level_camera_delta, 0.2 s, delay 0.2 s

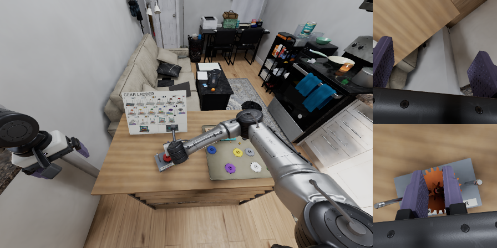R -80 597 357, -25 71 66, 94 1 35, 21. L -378 375 161, 0 100 0, -77 0 -64, 94. Base. Head -40 50. Camera 751, 0 77 64, 100 0 0

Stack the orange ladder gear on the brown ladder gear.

R500507500500500500479 L500500500 E500500
